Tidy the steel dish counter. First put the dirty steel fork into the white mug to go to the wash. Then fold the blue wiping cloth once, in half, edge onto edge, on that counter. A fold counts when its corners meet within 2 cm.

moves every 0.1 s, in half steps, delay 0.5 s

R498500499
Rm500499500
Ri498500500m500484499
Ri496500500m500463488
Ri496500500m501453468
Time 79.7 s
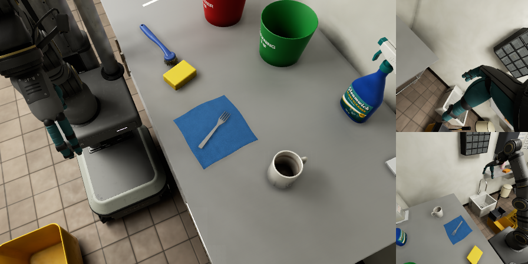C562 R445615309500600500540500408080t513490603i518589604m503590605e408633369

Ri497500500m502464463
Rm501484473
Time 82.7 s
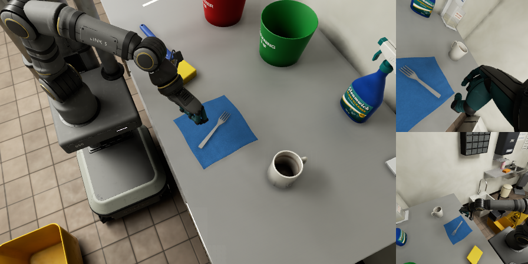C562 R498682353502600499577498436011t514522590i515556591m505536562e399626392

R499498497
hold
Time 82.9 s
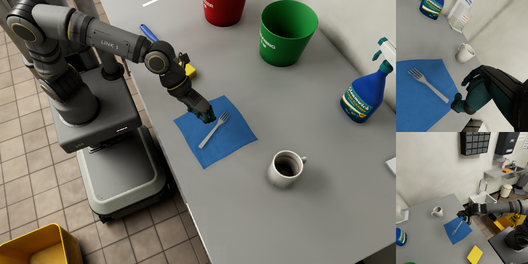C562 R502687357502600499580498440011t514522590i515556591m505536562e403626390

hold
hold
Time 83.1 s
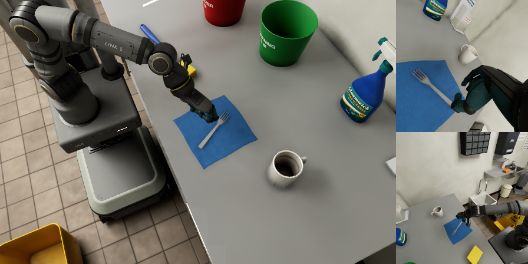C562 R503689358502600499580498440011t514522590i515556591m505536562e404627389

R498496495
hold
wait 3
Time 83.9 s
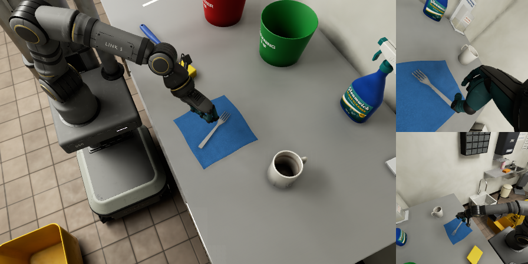C562 R503689358502600499580497441011t514522590i515556591m505536562e404627389

R502594467
R503596469
R500584477
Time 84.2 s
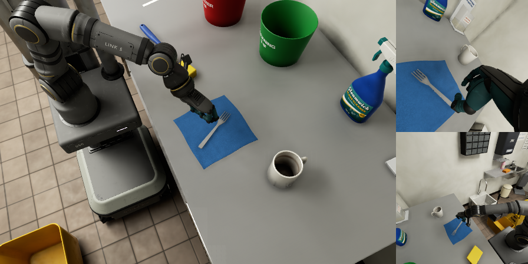C562 R503689358502600499580497441011t514522590i515556591m505536562e404627389

R499566485
R499552491
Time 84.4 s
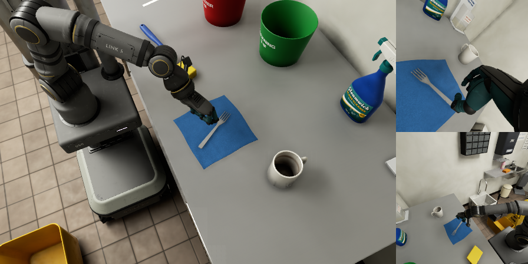C562 R503692357502600499580498441011t514522590i515556591m505536562e405627388

R500540496
R498532499
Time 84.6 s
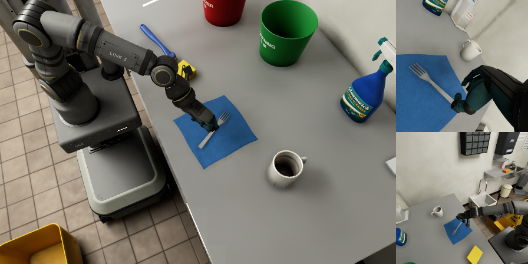C562 R504699355502600499580498441011t514522590i515556591m505536562e407628386

R498518499
hold
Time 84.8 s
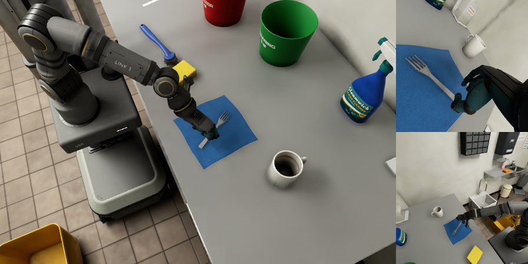C562 R504706352502600499580498440011t514522590i515556591m505536562e410629384

hold
hold
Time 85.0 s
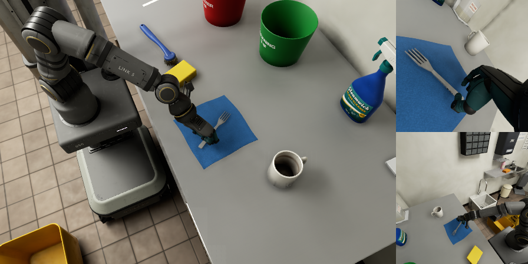C562 R504711352502600499580498441011t514522590i515556591m505536562e412630383

hold
hold
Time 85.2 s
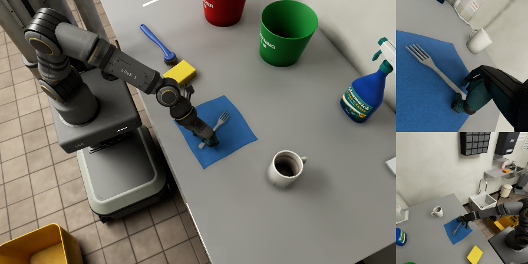C562 R504714352502600499580498441011t514522590i515556591m505536562e413630382

hold
R500500500
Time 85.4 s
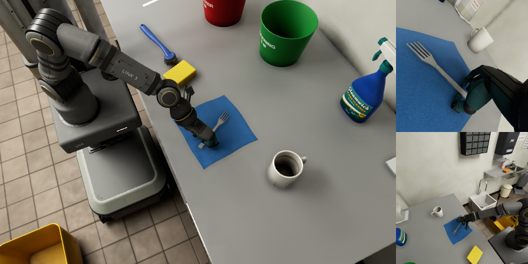C562 R504715352502600499580498441011t514522590i515556591m505536562e414630382

hold
hold
R499500497
Rt500500501
hold
hold
R499502497
hold
R498504499
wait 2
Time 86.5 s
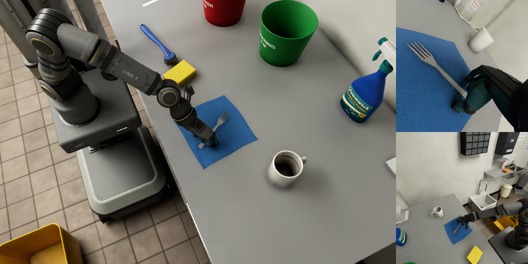C562 R504715352502600499580498441011t514523590i515556591m505536562e414630382

R499504497
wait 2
R499502497t500504500i500496500
R499500497
Ri500496500
Ri501496501
Rt500502501i500496501
Ri500495500
Rt500502500i500495500
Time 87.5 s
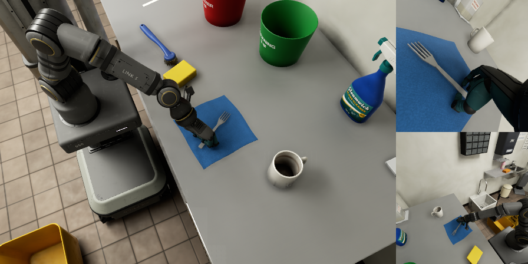C562 R504715352502600499580498441010t514524590i515556591m505536562e414630382

Rt500499499i500498499
Rt501503498i501496498m500500499
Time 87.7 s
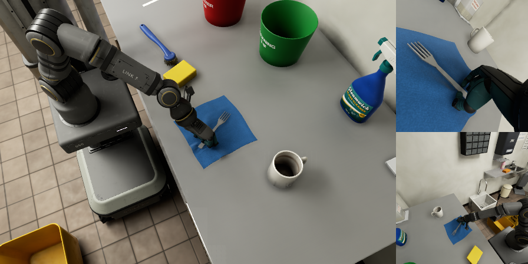C562 R504715352502600499580498441006t514526590i515553591m505536562e414630382

Rt501504498i501495498m500500497
hold
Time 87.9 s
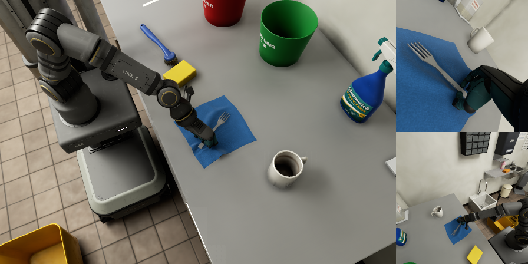C562 R504715352502600499580497441004t514527590i515550592m505536562e414630382

Rm500500497
R498496499m500500497
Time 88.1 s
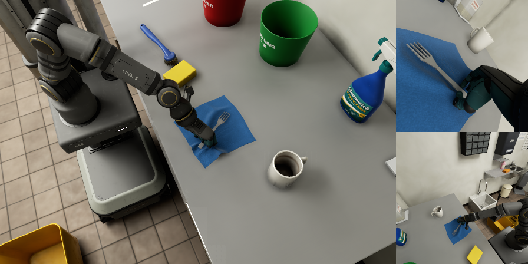C562 R504715352502600499580497441002t514528591i515549592m505536562e414630382

R498490499
R500472500494496500500
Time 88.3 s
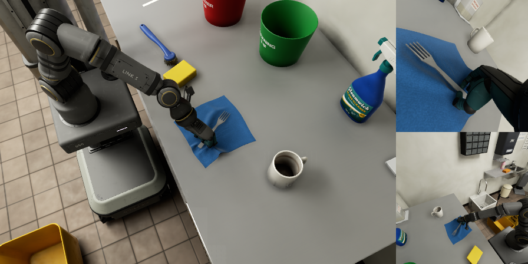C562 R504715352502600499580497440003t514527590i515548591m505536562e414630382

R503446503483488500500m500500497
R507424509472480500500
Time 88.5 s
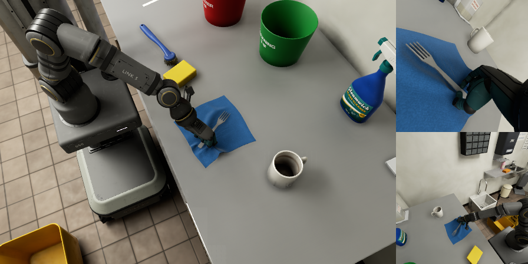C562 R504715352502600499580497440002t515527590i516548592m505537560e414630382

R513410511465474502500
R519402511461472502500
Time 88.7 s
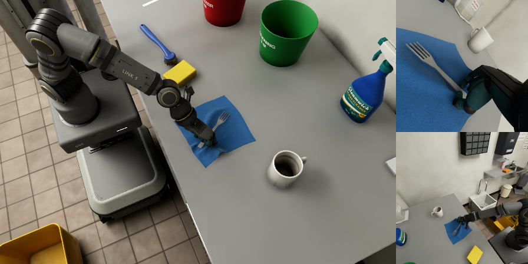C562 R504715352502600499580498441002t515527590i515548592m505537558e414630382

R522400510459472502500
R524398509459472502500
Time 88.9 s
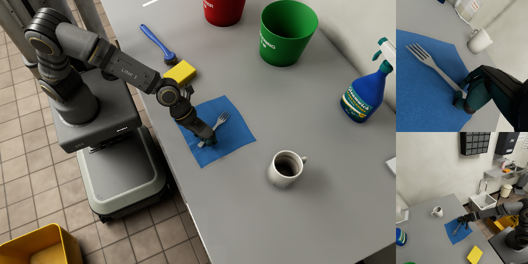C562 R504713352502600497581497441002t515527591i515548592m505537557e413630383

R525398507459472502500
R528402504459472502500
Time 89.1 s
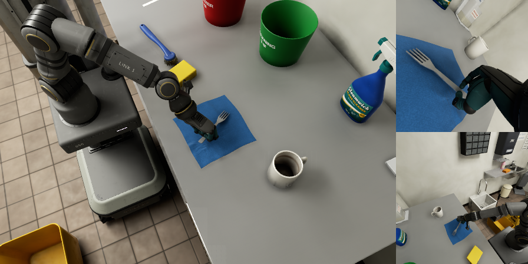C562 R505707352503599489584492447002t515527591i515548592m505537555e411629384

R532408499460472500500
R538418495460472500500
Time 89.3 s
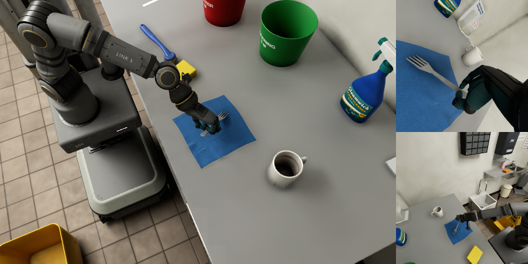C562 R506699353503598479588488455002t515527591i515548592m505537554e409628386

R543428488460472500500
R548436481459470502500
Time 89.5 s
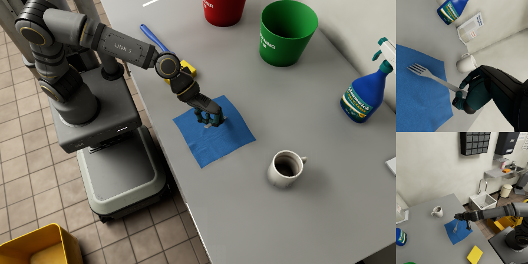C562 R509690353505595468592483464002t515527591i515548592m505537554e407627388

R552444475457470501500
R557452468457470501500
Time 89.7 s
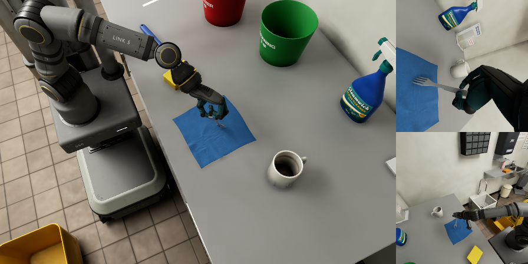C562 R511682354507590458594480473002t515527591i515548592m505537554e406627389

R561458463460472500500
R565466458460472500500
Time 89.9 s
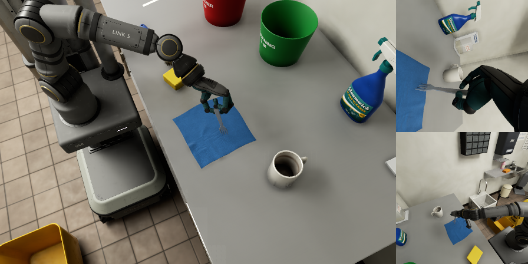C562 R514676353511585448596478483002t515527591i515548592m505537554e406627389

R569472453460472500500
R570476449459470502500
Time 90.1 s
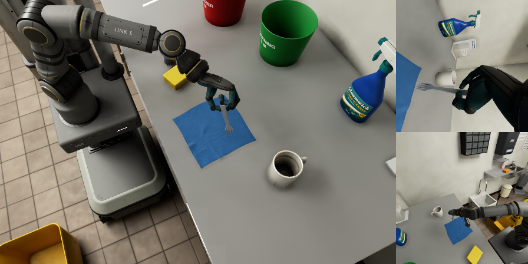C562 R519670351515579440597477494002t515527591i515548592m505537554e408627389

R572478446459470502500
R572478444458470499500
